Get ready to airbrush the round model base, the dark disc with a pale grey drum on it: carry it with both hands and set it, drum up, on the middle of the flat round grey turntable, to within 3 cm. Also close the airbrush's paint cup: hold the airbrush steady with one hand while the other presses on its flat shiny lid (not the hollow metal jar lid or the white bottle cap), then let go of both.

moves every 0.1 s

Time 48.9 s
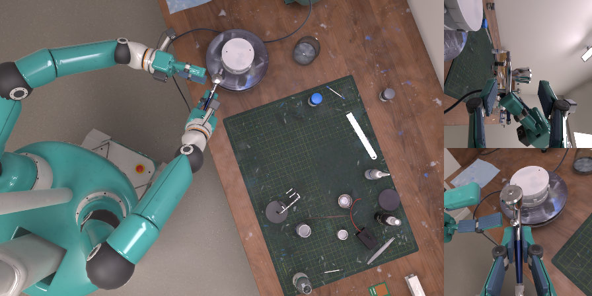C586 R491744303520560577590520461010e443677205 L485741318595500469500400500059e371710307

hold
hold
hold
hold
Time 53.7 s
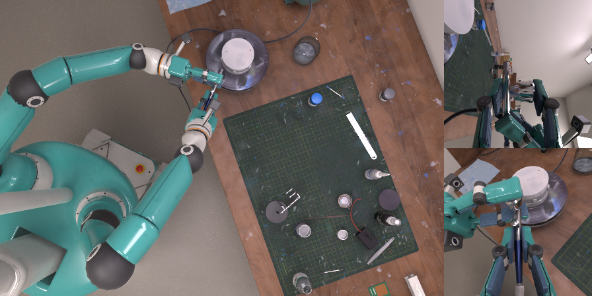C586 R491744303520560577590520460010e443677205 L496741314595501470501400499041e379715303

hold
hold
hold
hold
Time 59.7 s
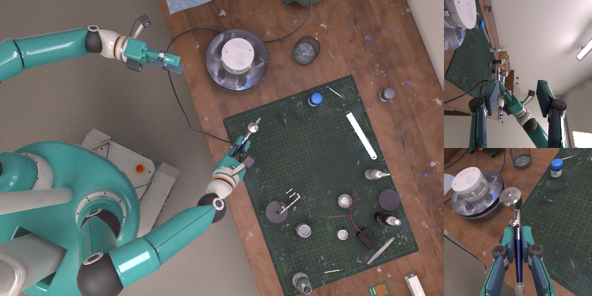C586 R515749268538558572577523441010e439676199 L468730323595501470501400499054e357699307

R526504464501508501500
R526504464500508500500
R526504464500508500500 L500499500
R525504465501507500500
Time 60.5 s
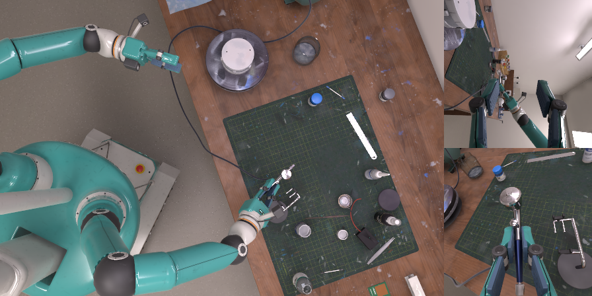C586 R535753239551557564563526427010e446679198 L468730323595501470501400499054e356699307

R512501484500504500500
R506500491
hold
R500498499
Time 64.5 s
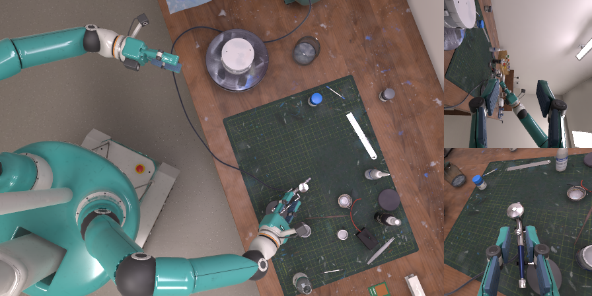C586 R549752229553557562560526425022e455684197 L468730323595501470501400499054e356699307

R507466500500500500540
R506470499500500500540
R505475499500500500540
R504479500501500500540
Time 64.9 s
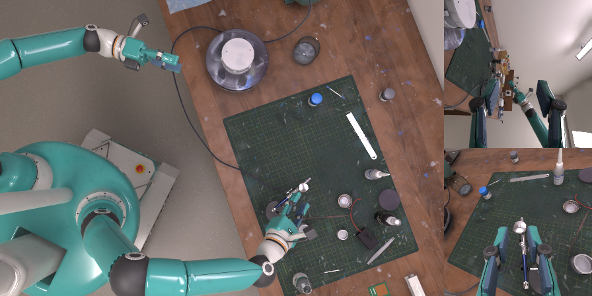C586 R551739229553558562560526425033e452683197 L468730323595501470501400499054e356699307

R502486500501500500540
R501493500500500500540
R500497500500500499537
R500499500
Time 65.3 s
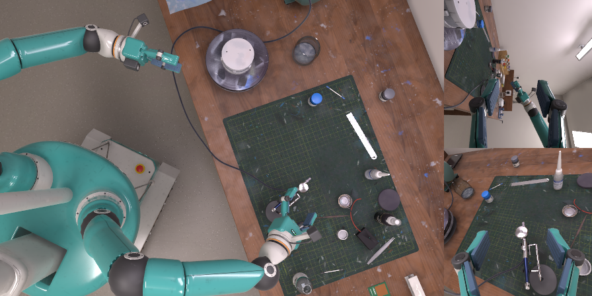C586 R552735229553557562560526425087e452683197 L468730323595501470501400499054e356699307

R500500499500500500500
R500499499
hold
hold
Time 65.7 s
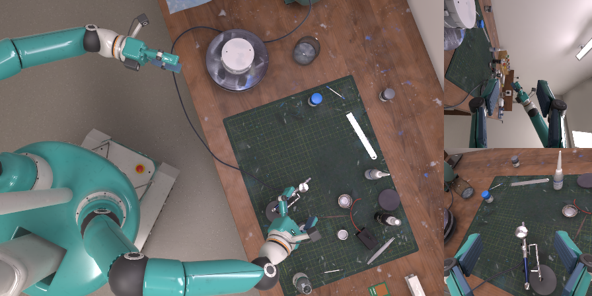C586 R552736229553557562560526425096e452683197 L468730323595501470501400499054e356699307

hold
hold
hold
hold
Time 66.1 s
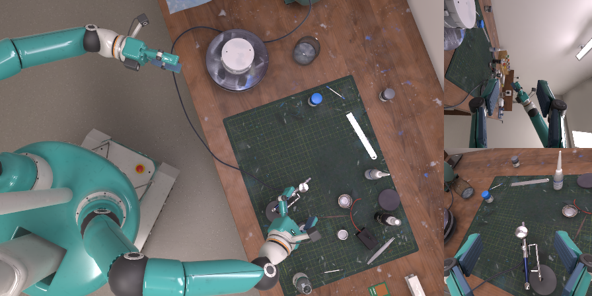C586 R552735229553557562560526425096e452683197 L468730323595501470501400499054e356699307

hold
hold
hold
hold
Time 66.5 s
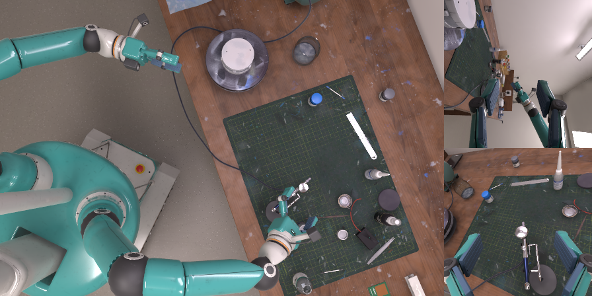C586 R552735229553557562560526425096e452683197 L468730323595501470501400499054e356699307

done
